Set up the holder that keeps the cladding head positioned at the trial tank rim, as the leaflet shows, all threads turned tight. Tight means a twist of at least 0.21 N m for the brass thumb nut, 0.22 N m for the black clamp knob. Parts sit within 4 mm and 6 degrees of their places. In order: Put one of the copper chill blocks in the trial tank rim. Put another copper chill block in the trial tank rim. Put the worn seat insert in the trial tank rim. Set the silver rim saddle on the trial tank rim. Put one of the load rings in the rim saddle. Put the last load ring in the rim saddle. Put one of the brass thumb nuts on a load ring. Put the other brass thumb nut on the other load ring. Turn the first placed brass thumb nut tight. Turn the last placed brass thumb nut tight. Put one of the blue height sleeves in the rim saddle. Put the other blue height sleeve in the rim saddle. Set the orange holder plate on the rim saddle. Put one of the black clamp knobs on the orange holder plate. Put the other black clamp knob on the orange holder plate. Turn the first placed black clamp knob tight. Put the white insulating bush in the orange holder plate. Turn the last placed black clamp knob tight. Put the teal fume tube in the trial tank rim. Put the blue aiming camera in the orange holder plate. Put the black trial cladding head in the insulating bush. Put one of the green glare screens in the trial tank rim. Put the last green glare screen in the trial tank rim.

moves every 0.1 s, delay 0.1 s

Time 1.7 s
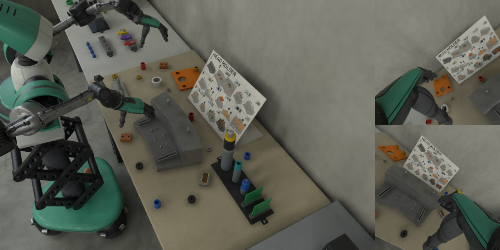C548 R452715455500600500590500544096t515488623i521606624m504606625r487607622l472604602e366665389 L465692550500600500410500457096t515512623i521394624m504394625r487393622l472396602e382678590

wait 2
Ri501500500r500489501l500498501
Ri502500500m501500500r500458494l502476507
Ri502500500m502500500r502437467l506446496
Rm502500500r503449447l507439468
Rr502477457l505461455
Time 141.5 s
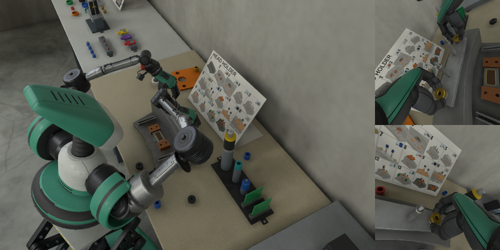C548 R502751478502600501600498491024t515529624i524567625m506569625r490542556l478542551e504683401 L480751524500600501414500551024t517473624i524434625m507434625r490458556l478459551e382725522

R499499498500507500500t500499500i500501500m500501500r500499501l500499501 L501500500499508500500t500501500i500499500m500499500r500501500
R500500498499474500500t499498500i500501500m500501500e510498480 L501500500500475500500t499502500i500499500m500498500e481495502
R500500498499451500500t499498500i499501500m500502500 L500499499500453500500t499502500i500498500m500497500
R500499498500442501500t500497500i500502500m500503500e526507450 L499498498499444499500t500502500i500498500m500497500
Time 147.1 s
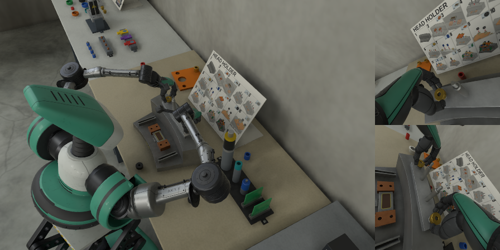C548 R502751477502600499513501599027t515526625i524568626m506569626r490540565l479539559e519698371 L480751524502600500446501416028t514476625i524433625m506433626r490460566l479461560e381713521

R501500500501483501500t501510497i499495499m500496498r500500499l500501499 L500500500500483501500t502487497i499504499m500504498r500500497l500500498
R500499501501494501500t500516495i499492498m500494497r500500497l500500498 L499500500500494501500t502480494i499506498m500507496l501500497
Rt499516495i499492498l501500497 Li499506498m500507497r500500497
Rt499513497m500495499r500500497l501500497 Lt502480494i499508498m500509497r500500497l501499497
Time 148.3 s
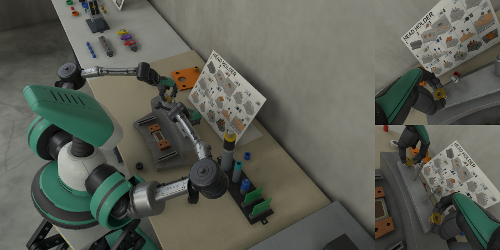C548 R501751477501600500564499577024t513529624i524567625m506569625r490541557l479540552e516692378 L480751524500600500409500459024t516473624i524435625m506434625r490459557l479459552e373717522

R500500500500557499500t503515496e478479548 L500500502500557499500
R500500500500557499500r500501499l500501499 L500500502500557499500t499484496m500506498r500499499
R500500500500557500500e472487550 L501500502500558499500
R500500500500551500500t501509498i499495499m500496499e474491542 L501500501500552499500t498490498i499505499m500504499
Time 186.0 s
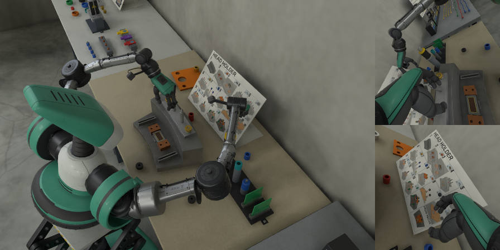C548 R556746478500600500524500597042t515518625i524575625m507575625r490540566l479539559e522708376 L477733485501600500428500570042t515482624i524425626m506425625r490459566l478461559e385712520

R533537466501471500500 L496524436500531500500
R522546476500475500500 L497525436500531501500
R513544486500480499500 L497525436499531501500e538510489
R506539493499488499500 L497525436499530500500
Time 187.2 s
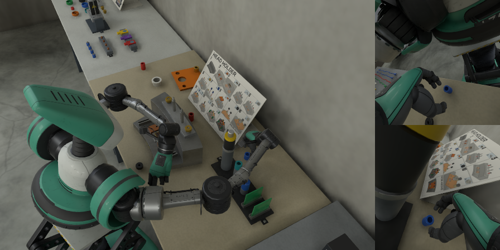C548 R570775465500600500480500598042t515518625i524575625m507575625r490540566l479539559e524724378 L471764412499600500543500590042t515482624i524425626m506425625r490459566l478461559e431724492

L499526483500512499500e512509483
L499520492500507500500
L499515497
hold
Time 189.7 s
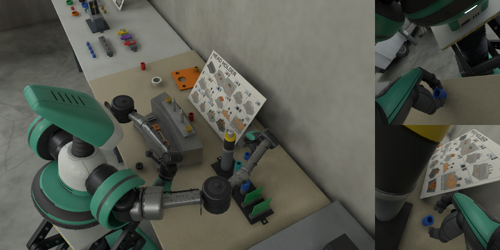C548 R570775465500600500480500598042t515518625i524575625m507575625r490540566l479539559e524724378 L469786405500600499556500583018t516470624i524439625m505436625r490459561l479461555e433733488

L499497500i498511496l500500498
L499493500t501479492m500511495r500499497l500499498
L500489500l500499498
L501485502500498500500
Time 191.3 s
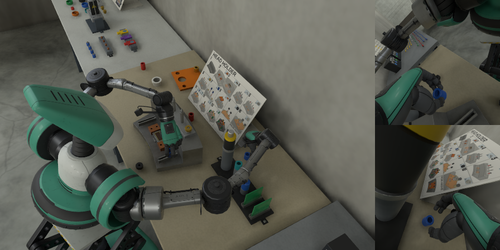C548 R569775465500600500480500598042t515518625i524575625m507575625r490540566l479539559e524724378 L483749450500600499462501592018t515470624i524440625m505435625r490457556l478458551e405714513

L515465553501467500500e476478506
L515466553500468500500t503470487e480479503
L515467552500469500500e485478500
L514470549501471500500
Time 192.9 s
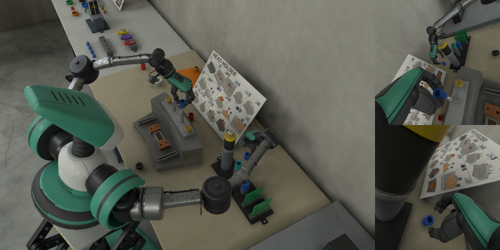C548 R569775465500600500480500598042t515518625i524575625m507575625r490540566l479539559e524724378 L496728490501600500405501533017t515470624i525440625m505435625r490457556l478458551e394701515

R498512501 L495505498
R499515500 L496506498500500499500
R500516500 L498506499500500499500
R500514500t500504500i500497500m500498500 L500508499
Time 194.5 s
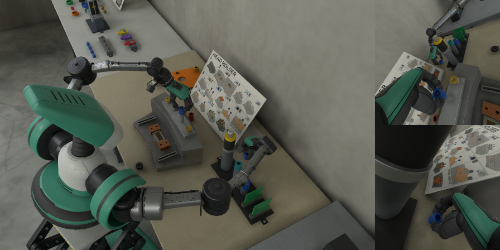C548 R569784465500600500480500598018t515532624i524563625m505566625r490540560l479540554e524727378 L495738490503600500406503533018t515470624i524439625m506435625r490457556l478458551e390705517

Lt502482494i498510496m500512495
Ri497484494m501482492r500501498l500501498 L500501500
Rt502525490i498488496m501485494l500501498 L500505500t502480494l501500500
Rt501522492i498490497m501487495r499501498 L500510500t502478493
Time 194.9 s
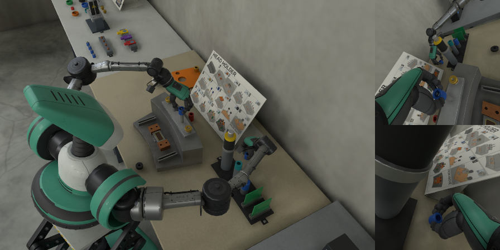C548 R569784465500600500480500598018t515532624i524562625m505566625r490541557l478541552e524727378 L495739490503600500406503533018t515471624i524440625m506436625r490457555l478458550e390705517

Rl500501499 L500514500t503477492i498510496m500513494
Rr499501499 L500518500
L500522500e498506502
L500522500e498506502
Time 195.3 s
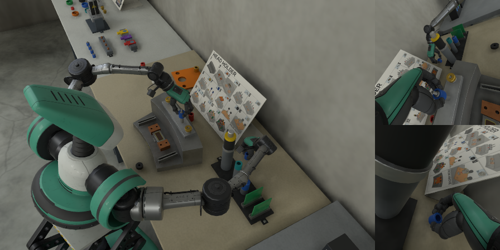C548 R569784465500600500480500598018t515531624i524562625m506566625r490542556l478542551e524727378 L495746490503600500406503533018t515471624i524440625m506436625r490457555l478458550e390708518

L500518500e498506502
L499513500e498506502
L500507500e498503501
L500505500t501488497i499505499m500506498e500501500
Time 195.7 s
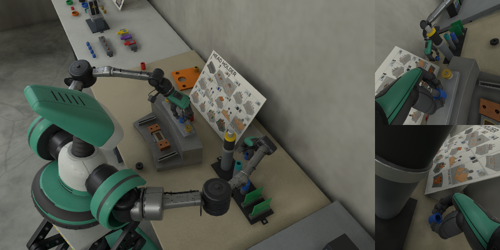C548 R569784465500600500480500598018t515531624i524562625m506566625r490542556l478542551e524727378 L495752490503600500406503533018t515471624i524440625m506436625r490457555l478458550e389710519

L500504500t499500500i500501500m500501500
Lt500501500i500499500m500499500
L499499500t500501500i500499500m500499500
L500497500t500501500i500498500m500498500
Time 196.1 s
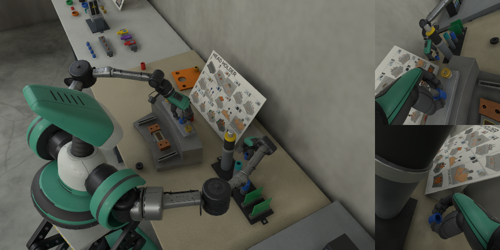C548 R569784465500600500480500598018t515531624i524562625m506566625r490542556l478542551e524727379 L495752490503600500406503533022t515473624i524438625m505434625r490457555l478458550e389710519

Lt500502500i500497500m500498500
Lt500507500i500490500m500493500r500501504l500502503
Lt500506500i500491500m501495500l500501503
Lt500503500r500502507l501502506
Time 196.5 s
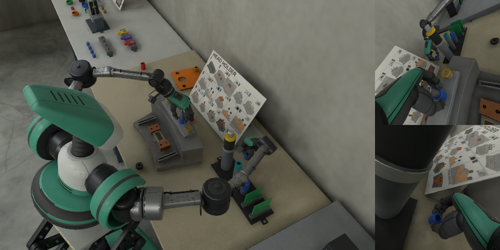C548 R569784465500600500480500598018t515531624i524562625m506566625r490542556l478542551e524727379 L495752490503600500406503533035t515478624i524430625m506428625r490458558l478459553e390710518

Lr500501504l501501503
R500498500 L499497499r500500502
R500495500 L499493499r500500502l500500502
R500490500 L499487500
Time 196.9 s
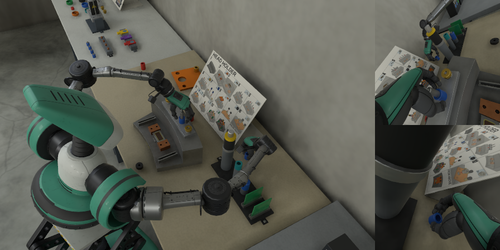C548 R569784465500600500480500598018t515531624i524562625m506566625r490542556l478542551e524727379 L495751490503600500406503533036t515479624i524428625m506428625r490459562l479460556e389710518

R499486500 L500483500r500500502
R499481500 L500477500r500500502l500500502
R499475500 L500473500
R498466501 L500467500e502487496
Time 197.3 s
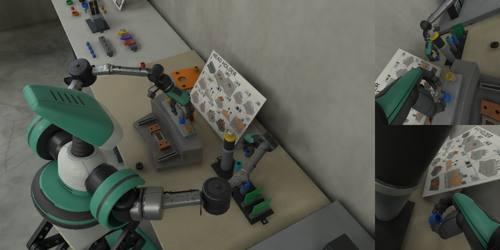C548 R569777465500600500480500598018t515531624i524562625m506566625r490542556l478542551e524724378 L495742490503600500406503533036t515479624i524428625m506428625r490459565l478461559e390707518

R496458503e498482498 L498464500e502484495
R491450505500502500500e499478498 L491462508e495485498
R486444508501505500500e498476495 L482464518
R478441511500507500500e497474496 L468479532
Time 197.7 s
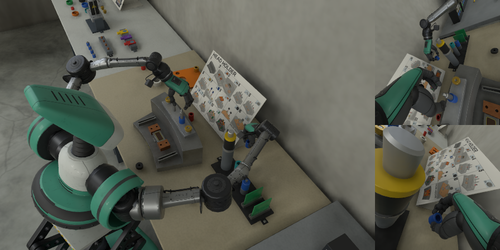C548 R566758467500600500483500599018t515531624i524562625m506566625r490542556l478542551e524716376 L492728493503600500406503533036t515479624i524428625m506428625r490459565l478460559e388702516

R471442515500508500500e496474497 L458495543
R461447521500509500500t502526490i497488495m500485493r500501500e495474499 L452509549500500501500
R454455525500509501500t502529488i497486494m500483492e493476501 L451515550
R448464527500509501500t503532486i497484494m500481491 L452516549
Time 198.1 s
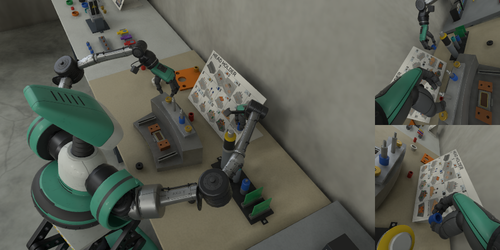C548 R552737475500600500495500600018t514531624i524562625m506566625r490543556l478542551e522706376 L475729512503600501406503533036t515479624i524428625m506428625r490459565l478460559e371707520

R445475528500509500500i497485495 L452518549499500502500
R441482530500509500500m499482492 L452516549e465513498
R439489531500509501500 L452517549
R438493531500509501500 L453516547500501501500
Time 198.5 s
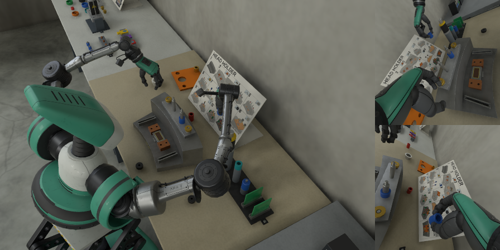C548 R529729487500600500508500600018t514531624i523561625m507566625r490543556l478542551e518698380 L456736532502600500406502533036t515479624i524428625m506428625r490459565l478460559e357713520

R439496532500509500500e485479526 L455517546
R440497531500509500500e482477528 L460515542
R442497530500509500500t504529488i498488495m499483493e479478530 L465514536501500501500
R447496526501508501500t503522492i499491496m499487494e479481529 L472514528
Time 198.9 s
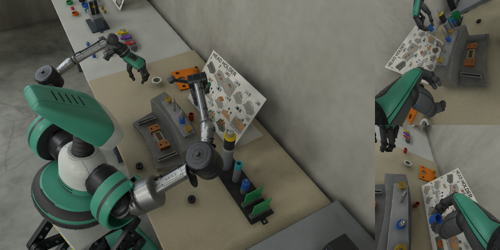C548 R505728499500600500520500598018t514531624i523561625m507566625r490543556l478542551e512689392 L440742550501600500406501534036t515479624i524428625m506428625r490459565l478460559e349717519

R454497523501507500500i499491497 L479516520
R463498518501506500500 L488515512500500501500
R470498515500505500500 L494513506
R479498511 L498507502
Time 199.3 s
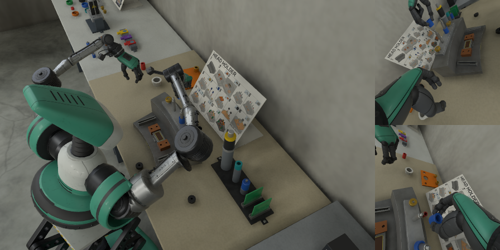C548 R489727508500600500529500596018t514531624i524562625m506566625r490543556l478542551e505684402 L434748556500600500406500534036t515479624i524428625m506428625r490459565l478460559e347719518

R485499507500502500500
R493499503
hold
R500500500
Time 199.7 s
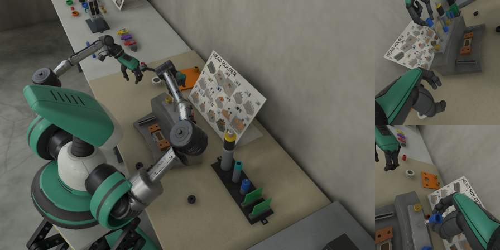C548 R485727510500600500531500595018t514531624i524562625m506566625r490543556l478542551e502684404 L434749556500600500406500534036t515479624i524428625m506428625r490459565l478460559e347720518

L500500500
hold
R499501500
R498503500501500500500
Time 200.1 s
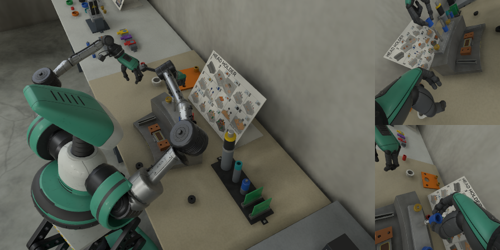C548 R485727510500600500531500595018t514531624i524562625m506566625r490543556l478542551e502684405 L434749556500600500406500534036t515479624i524428625m506428625r490459565l478460559e347720518

R498505500
R499506499501500500500
R499507499
R499507500e499499499
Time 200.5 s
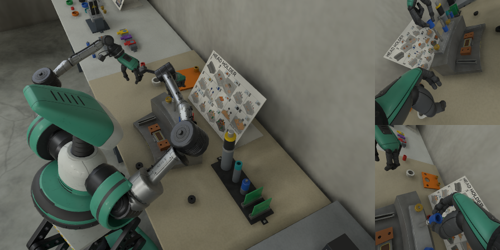C548 R485730510500600502531498595018t514531624i524562625m506566625r490543556l478542551e503684404 L434749556500600500406500534036t515479624i524428625m506428625r490459565l478460559e347720518

R500508500
R500509500
R500509500
R500508499
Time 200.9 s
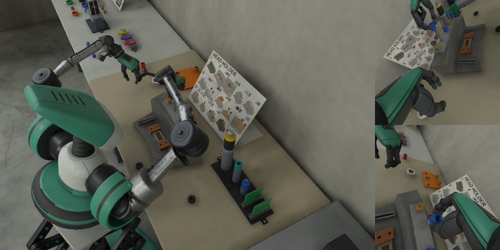C548 R485734510500600502531498595018t514531624i524562625m506566625r490543556l478542551e503685404 L434749556500600500406500534036t515479624i524428625m506428625r490459565l478460559e347720519

R500506499
R500505500
R500505500
R499505500
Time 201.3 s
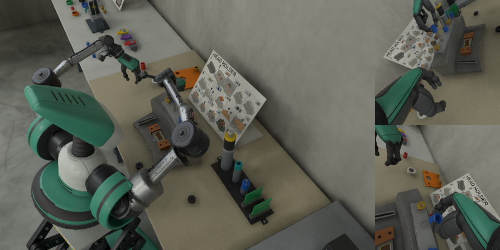C548 R485736510500600501531499595018t515531624i524562625m506566625r490543556l478542551e504685405 L434749556500600500406500534036t515479624i524428625m506428625r490459565l478460559e347720518

R500504500
hold
hold
hold
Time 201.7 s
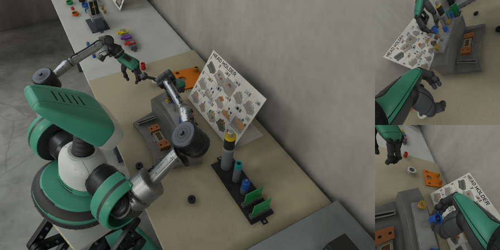C548 R485737510500600502531498595018t515531624i524562625m506566625r490543556l478542551e504686405 L434749556500600500406500534036t515479624i524428625m506428625r490459565l478460559e347720518

R500503499
R500508499
R500513499
R500516500
R500520500e501503502
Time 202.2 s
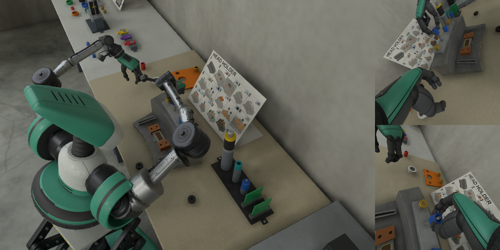C548 R485741510500600502531498595018t515531624i524562625m506566625r490543556l478542551e505687405 L434749556500600500406500534036t515479624i524428625m506428625r490459565l478460559e347720518

R500523500e501503502
R500520499
R500516499
R500510500
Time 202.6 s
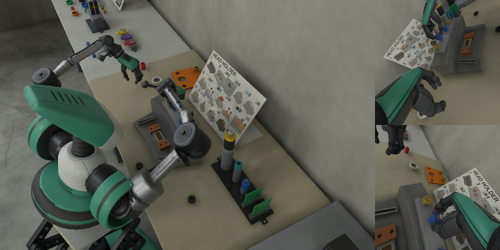C548 R485749510500600502531498595018t515531624i524562625m506566625r490543556l478542551e505689406 L434749556500600500406500534036t515479624i524428625m506428625r490459565l478460559e347720518

R500507500t500517495i498493498m500489496
R500504500t500506499i499497500m500496499
R500503499t500499500i500501500m500501500
R500501499
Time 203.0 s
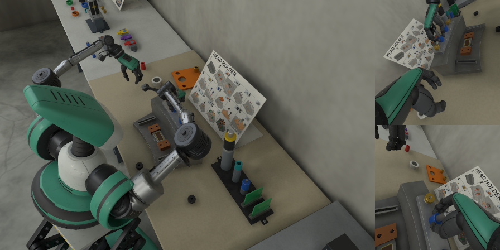C548 R485752510500600502531498595019t514530624i523562625m506566625r490543556l478542551e505689406 L434749556500600500406500534036t515479624i524428625m506428625r490459565l478460559e347720518

R500500499t500499500i500502500m500502500
R501498500t500498500i500502500m500502500
Rt500493500i500507500m500506500r500499501l500499501
Rt500492500i500509500m500506500r500497503l500500503
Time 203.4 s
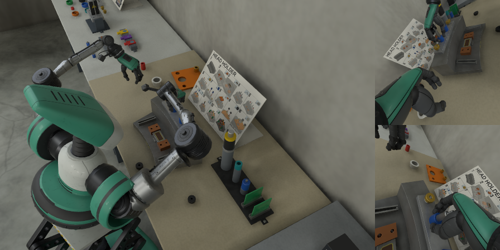C548 R485752510500600502531498595024t515527624i524565625m506569625r490543556l478542551e505689406 L434749556500600500406500534036t515479624i524428625m506428625r490459565l478460559e347720518

Rt500494500i500506500m500503500r500498506l501498505
Rt501498500m500499500r500499504l500499503
R499498500r500500503l501498505
R499494500r500500502
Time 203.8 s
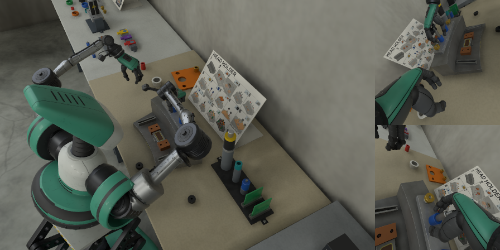C548 R485752510500600502531498595036t515521624i524572625m506573625r490540561l478540556e505689406 L434749556500600500406500534036t515479624i524428625m506428625r490459565l478460559e347720518

R500489500r500500502
R500485499r500500502
R500480499r500500502l500500501
R500474500r500500502e496491496
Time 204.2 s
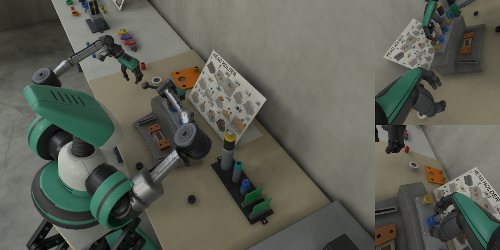C548 R485747510500600502531498595036t515521624i524572625m506572625r490540564l479539559e505688405 L434749556500600500406500534036t515479624i524428625m506428625r490459565l478460559e347720518

R500468500r500500502e494489497
R500463500e494489497
R500462500
R500464500499500500500
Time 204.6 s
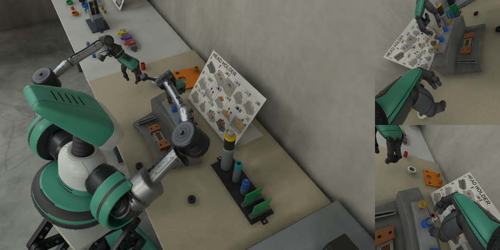C548 R485734510500600502531498595036t515521624i524572625m506572625r490540566l478539560e503684404 L434749556500600500406500534036t515479624i524428625m506428625r490459565l478460559e347719518

R500472500
R500479500499500500500
R500487500499500500500
hold
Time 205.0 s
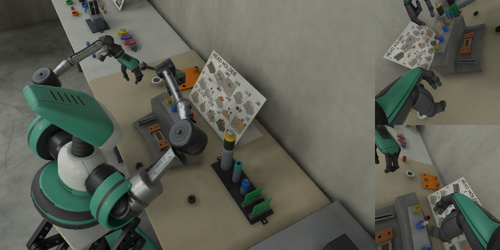C548 R485724510500600500531500595036t515521624i524572625m506572625r490540566l478539560e501683405 L434749556500600500406500534036t515479624i524428625m506428625r490459565l478460559e347720518

hold
hold
B501503499
B503511493
